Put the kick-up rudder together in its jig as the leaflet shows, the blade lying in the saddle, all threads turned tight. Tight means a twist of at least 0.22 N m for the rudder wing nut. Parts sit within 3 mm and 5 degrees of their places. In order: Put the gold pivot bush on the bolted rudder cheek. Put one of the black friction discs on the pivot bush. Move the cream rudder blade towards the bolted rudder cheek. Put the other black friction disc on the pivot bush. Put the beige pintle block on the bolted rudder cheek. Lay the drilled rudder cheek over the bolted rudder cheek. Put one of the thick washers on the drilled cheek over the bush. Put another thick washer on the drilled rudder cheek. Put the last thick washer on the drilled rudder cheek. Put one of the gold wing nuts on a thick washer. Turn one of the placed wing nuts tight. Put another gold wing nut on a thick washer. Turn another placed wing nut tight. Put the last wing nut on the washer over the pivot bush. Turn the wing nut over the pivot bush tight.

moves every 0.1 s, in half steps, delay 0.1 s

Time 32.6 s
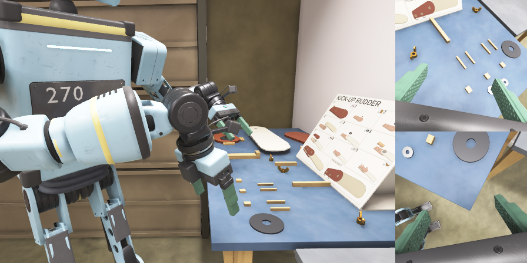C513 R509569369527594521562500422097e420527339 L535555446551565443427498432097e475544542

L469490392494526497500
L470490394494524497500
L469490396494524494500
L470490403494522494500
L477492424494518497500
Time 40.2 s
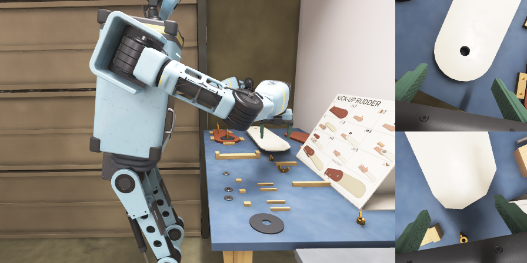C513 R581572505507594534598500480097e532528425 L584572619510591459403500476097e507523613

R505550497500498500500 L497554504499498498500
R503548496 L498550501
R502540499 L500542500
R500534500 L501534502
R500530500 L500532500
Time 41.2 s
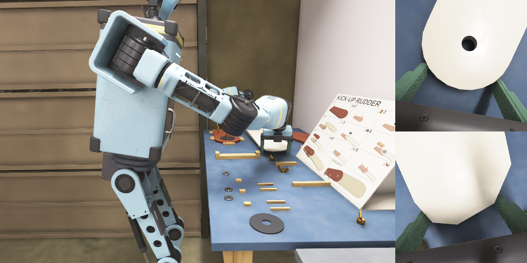C513 R583588507506594533598500482098e529533429 L583589618511591459403501475098e507529609

R499498510 Le499502498
hold
hold
R497484511 L501488490
R498466513 L501470488
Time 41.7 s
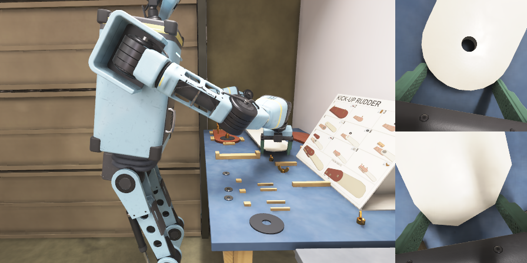C513 R583588507506594532598500481098e529533430 L583588617511591460403500474098e506530609

R498442513 L501446488
R494428510 L499432485
R485426494 L490432469
R474434478 L478440451
R459458454 L464464429
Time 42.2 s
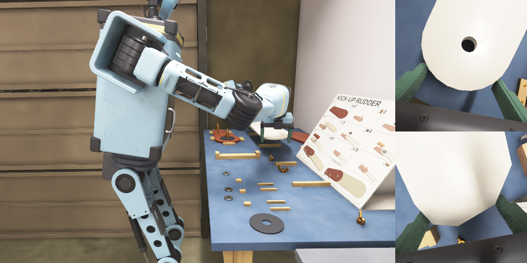C513 R581574504507595532598500481099e532528426 L581574615511591461404501474099e503528613

R448478437e480522420 L452486412e445536512
R444492430503498501497 L449498405e444540505
R444492430502498499500 L449498405
R444492430 L450498407
R443494433 L451500409495506498497
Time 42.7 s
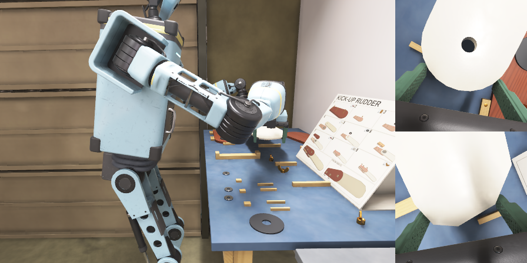C513 R568569484508595531598499480099e526532404 L568571594512591461404501473099e488535617

R453494446 L458500423
R464494463 L469498439
R481496485 L484498461
hold
hold
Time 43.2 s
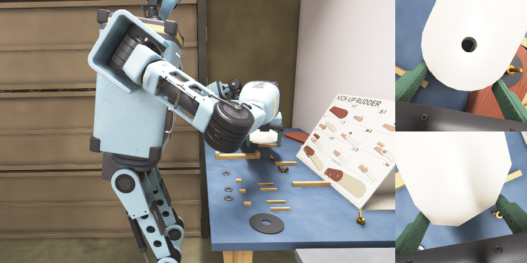C513 R560569471508595531598499480099e518532388 L560571581512591460403501474099e481538618

L499498489495504498500
hold
hold
hold
R475498509 L477498483e482508501
R451498506 L453498480e459506508
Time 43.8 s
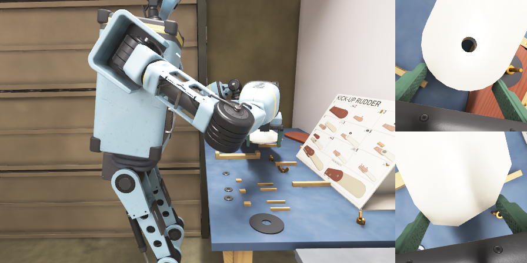C513 R560569471507595531598499480099e518532388 L560571581512591460403501474099e481538618

R438498506 L438500479e448500512
R436500507 L436500478497502499500e444496514
R438502506504496500500 L436500478e443496513
R438504506 L438502477
R442504506 L442506477
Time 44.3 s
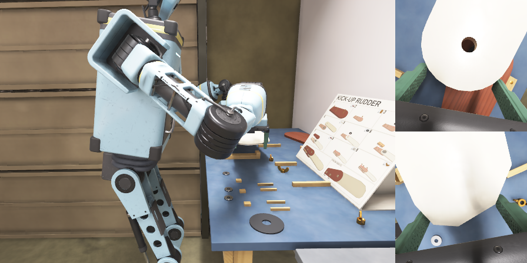C513 R545570469508595531598499480099e512535382 L545571579512591461404501473099e467537622

R449512507 L450514479
R469524510 L470524482
R486534512 L489534483
R496536514 L499538485
R498532513 L499534485
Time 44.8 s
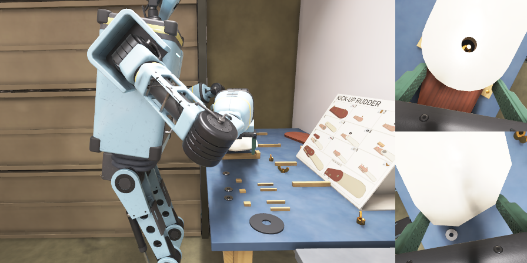C513 R536576468507595531598499480099e506537378 L535576578512591461404501473099e456538622

R496518514 L497520486
hold
hold
hold
R499498514504494500500 L497500486
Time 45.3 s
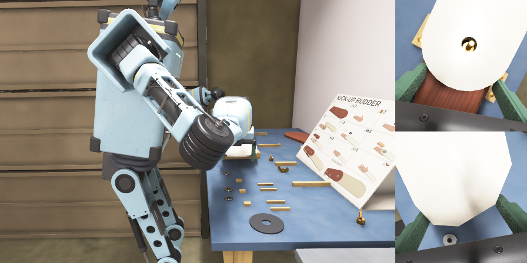C513 R535581468507595531598499480099e504539379 L535581578512591461404501473099e456539621

R498500513 L496504484495502498500
R498502513 L496506484
R496506514 L497508486
R497508515 L500510487
R497508515 L500510487
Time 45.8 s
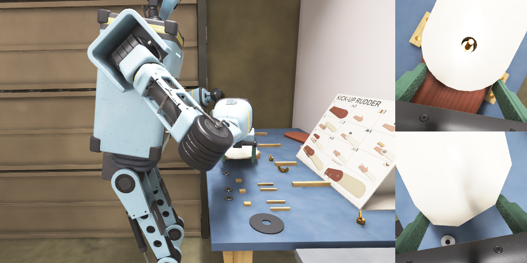C513 R536583467507595531598499481099e504540379 L535584578512591461404501472099e455540621

L500506487
R496498514
hold
L499498485
hold
R496502514 L499504485
R493510513 L499510485
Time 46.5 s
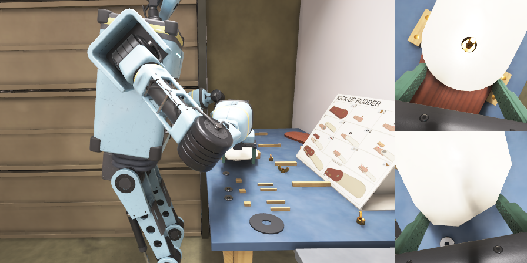C513 R536584468507595531598499481099e504540379 L535585578512591461404501473099e455540620

R491510514 L499512485496504500500
R490506515504498500500 L500510487496506500500
R491502514
hold
hold
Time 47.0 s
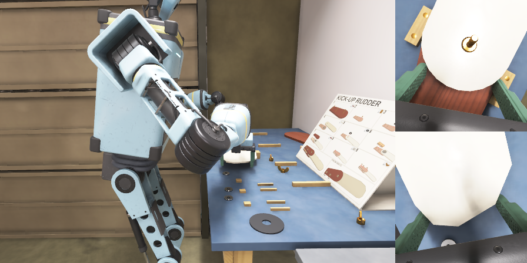C513 R535587468507595532598499479099e502541379 L535587578512591461404501474099e455541620

hold
R498496508504494498510 L499500494495504498505
R498496501504494498505 L500500500
R500498491 L500500509497502499500e496504497
R501500486 L502500512
L501500506
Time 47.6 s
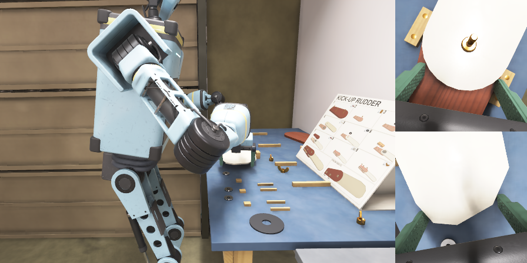C513 R535586467507594533598499482104e502541378 L535587578512590459403501475104e454541620

hold
hold
R500466500 L498466501
R500430500500500500492 L500430500
R504412500502502499500 L503410496499498498500
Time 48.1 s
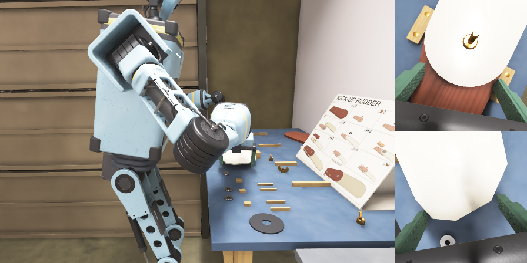C513 R535584466507594533598499482104e502540376 L535584579511590459403501475104e455540621

R512416501504504498500 L508410489499494498500
R530444504512512493500 L522434474496482493500e520500498
R546480505521520489500 L537464459492472489500e516526483
R555500505525524487500 L544478451488468486500e516536475
R556504504525524487500 L546480450488466486500e517536473
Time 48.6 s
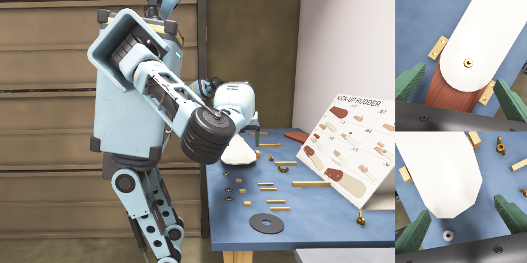C513 R541567467515590541596496473096e504535375 L540565574521588458407505463104e459538622

R559500504526524486500 L546480450488466486500e520538469
R559500504527524487500 L546480450487468484500
R556502504528522489500 L544480451485468485500
R556498504530520488500 L544476451483468484500
R552500504528520489500 L544478451481470485500
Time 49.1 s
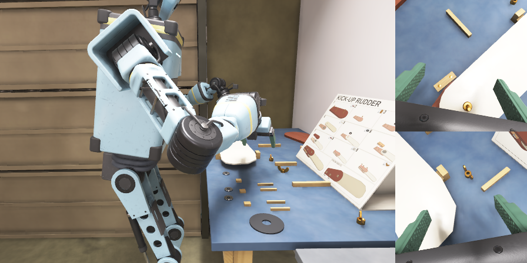C513 R557567468535575556587496451096e497539373 L552560560546579459425510435104e465548613

R546500505525518491500 L545478453481470485500
R529500503515510494500 L545478453481470485500
L542480452481472485500
L538480457482476487500
L531482465483480489500
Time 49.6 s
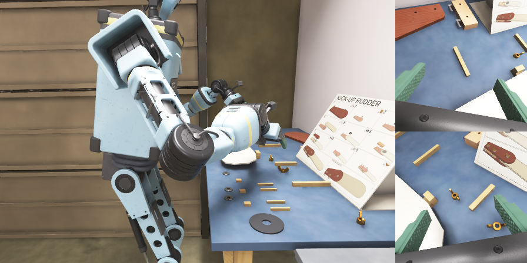C513 R566567469546562563581500441096e494543374 L566553545568563462449504414104e472562595

L519490481489488492500
hold
L500500500
hold
hold
B500497494
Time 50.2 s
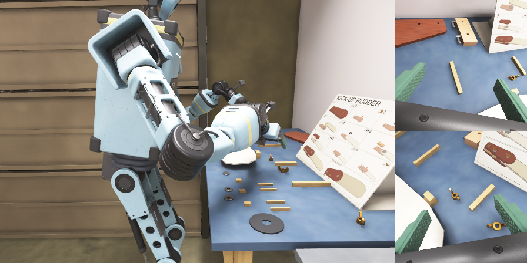C513 R566567469546562563581500441096e493543374 L569551542574557464456500410104e473564590

B501491483
R501500497502500499500 B502484471
B502478461
B502474452
B502470444
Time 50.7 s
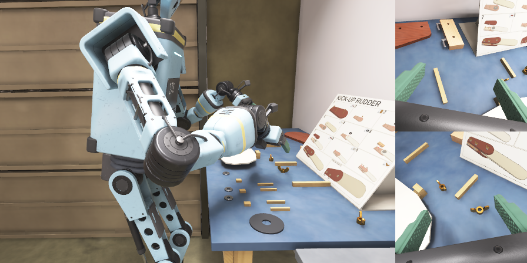C513 R565567454552562560576500434096e484543365 L573552526571557458449500414104e481564583

B502468439
B501466436
B501465435
B502466437
B502469442
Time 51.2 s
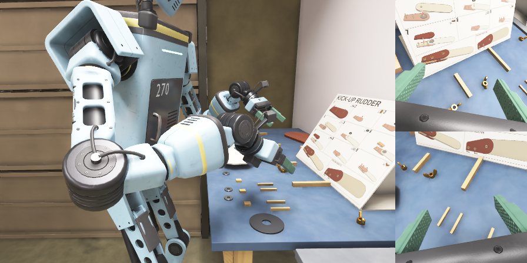C513 R553567411564561546558500419096e454543343 L578552480559557443430500428104e502564556

B502473448
B502477456
B501482465
B501487476
B501493488
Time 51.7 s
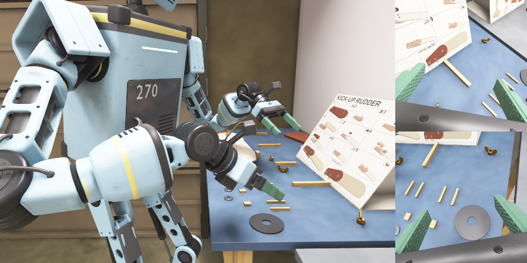C513 R536567380572561534542500409096e427543332 L574551442547557433418500443104e513564532

hold
hold
hold
hold
hold
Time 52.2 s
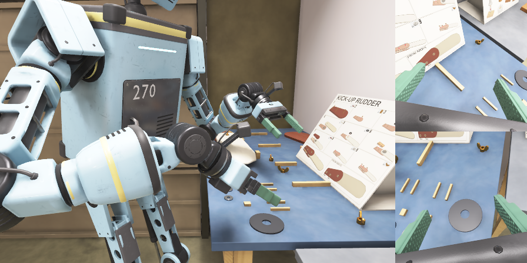C513 R534567377572561532540500408096e424543331 L573551439546557432417500444104e514564529

hold
hold
R503504501
R514526509
R525552516
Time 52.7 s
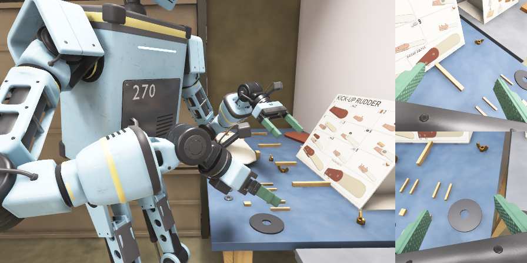C513 R535568377572561532540500408096e424543331 L573551438546557432417500444104e514564529

R531566520
R530568518498502501500
R517558511
R505548504
R500534500
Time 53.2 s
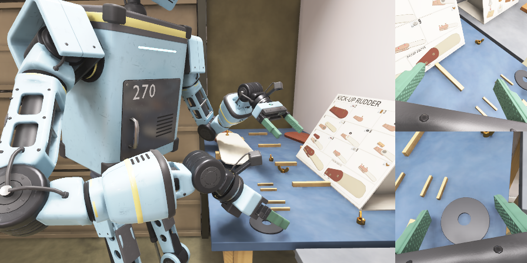C513 R542586381572562531540500408096e429551339 L573551438546557432417500444104e514564529

R500522500
R500512500
R499508498500500500500
hold
hold
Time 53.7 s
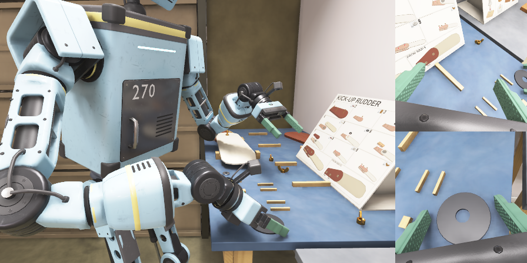C513 R542588381573561532540500408096e428552340 L573551438546557432417500444104e514564529

R500506500498500501464
R500502500
hold
hold
hold
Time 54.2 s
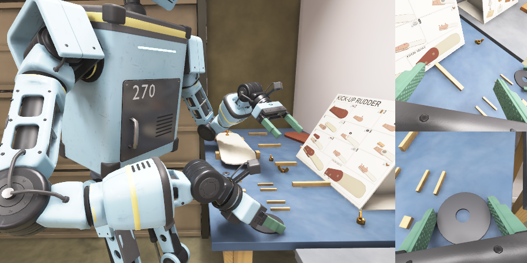C513 R542588382573561531540500408078e428552340 L573551438546557432417500444104e514564529

hold
R499478498
R499454498
R502430499
R499422503e513476477
R489424508500496500500
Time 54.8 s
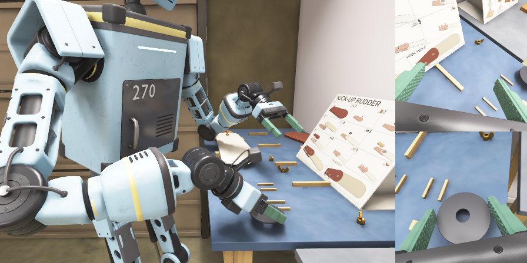C513 R541579381573561531540500408078e429550338 L573551438546557432417500444104e514564529

R478438514500492500500
R469464519500488500500
R468490520501488502500
R480502513501492502500
hold
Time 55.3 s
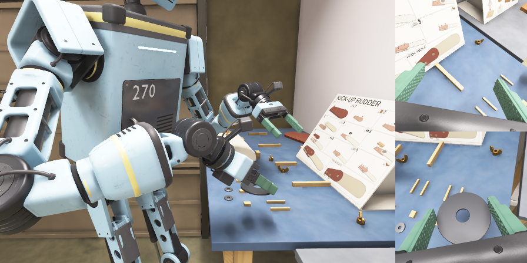C513 R535566385570562536546500411078e428545332 L573551438546557432417500444104e514564529

hold
hold
hold
B500501504
B500503512
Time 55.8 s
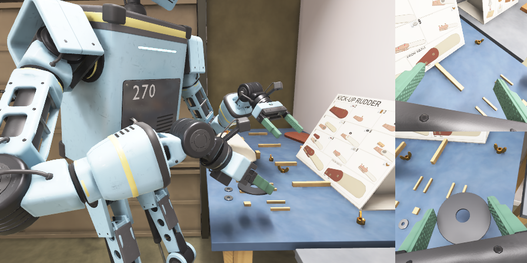C513 R535566385569562537548500412078e428545332 L573551438546557432417500444104e514564529

B501506521
B501508529
R501500502 B501510537
B500512544
B500514551
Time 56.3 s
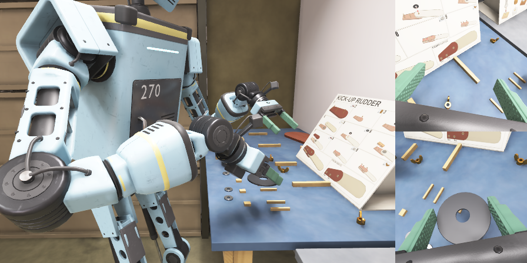C513 R545566400564562546558500419078e445545335 L576551458554557438424500434104e507564540

B501516557
B501518563
B501519568
B501520572
B501521576
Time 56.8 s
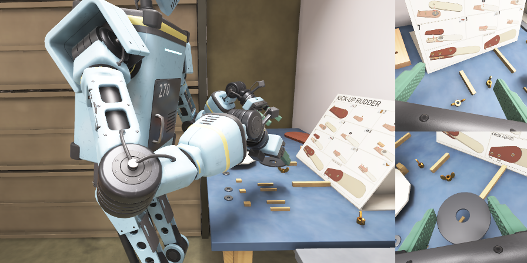C513 R558566430552562558574500433078e471545343 L576551493566557451440500420104e493564556

B500521579
B500522580
R497500499502500499500 B501522581
B501522581
B501522580
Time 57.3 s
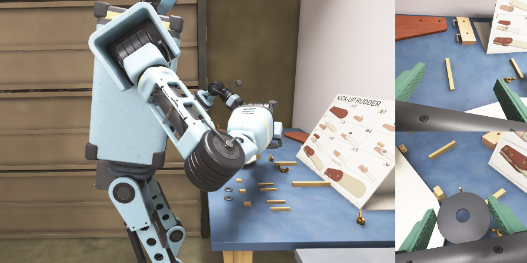C513 R564566475532562572591500459078e508545365 L563551541578557473468500405104e465564575

R500498500 B501522578
B500521576
B500520572
B501518568
B501517563
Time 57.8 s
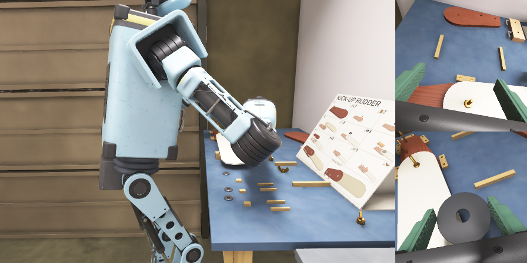C513 R558566518510561578599500487078e536545397 L538551580582557497496500400104e433564585

B501516557
B501514551
B501512544
B500510536
B500508528
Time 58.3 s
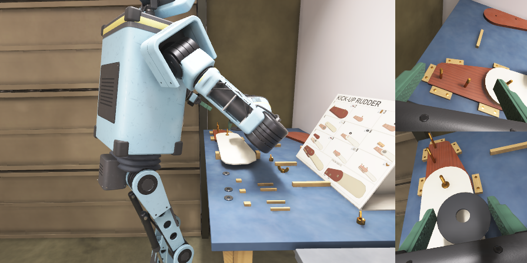C513 R546566545495562579600500507078e550545423 L514551602581557513516500401104e409564586

B501505520
B501503512
hold
hold
hold
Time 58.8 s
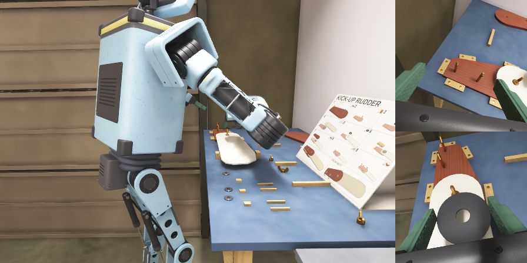C513 R543566552491561578599500512078e553545432 L508551607580557517521500402104e402564585

hold
hold
R492502523
R484506547
R481506558
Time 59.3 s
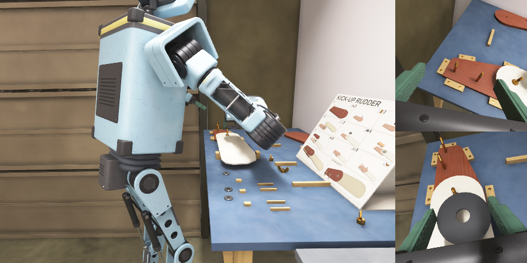C513 R542566555490561578599500512078e552546434 L508551607580557518521500402104e402564585

R480508559
R479510554
R484516545
R492526527
R499536510
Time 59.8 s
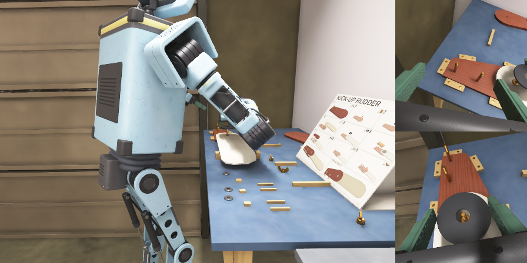C513 R537570569491561578599500512078e549551450 L508551607580557518521500402104e402564585

R500540500
R499538498
R499524498
R500506500
hold
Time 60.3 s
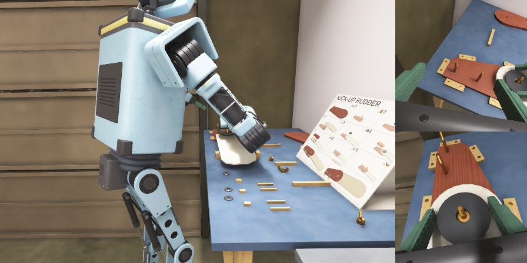C513 R537578569491561578599500512078e546553450 L508551607580557517521500402104e402564585

hold
R500502500
R501504502
R499506503
R499506503
R500508500
R500510500
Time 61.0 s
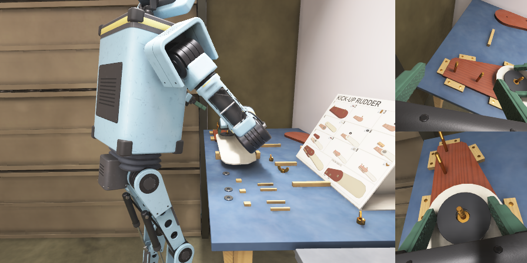C513 R537579570491561578599500512078e546554450 L508551607580557517521500402104e402564585

R500508500
hold
hold
R500506500498500501512
hold
hold
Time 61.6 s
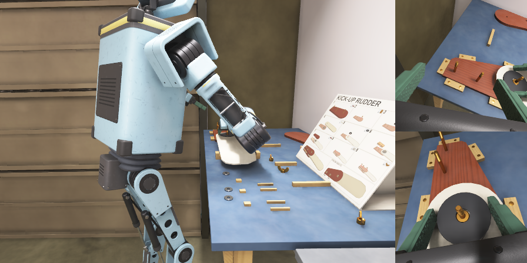C513 R537580570491561579599500512083e546554450 L508551607580557517521500402104e402564585

hold
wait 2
R499484498 L478500501
R499462498 L458500502
R499440503 L454498502
R499438503 L462500500
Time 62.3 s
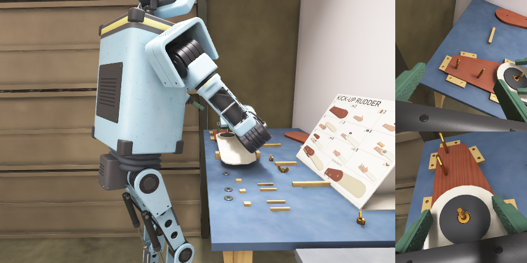C513 R537575570491561578599500512090e548552451 L502551607580557518521500402104e395563584

R500448500 L479500500
R500462500 L494502501
R500480500
L500500500
hold
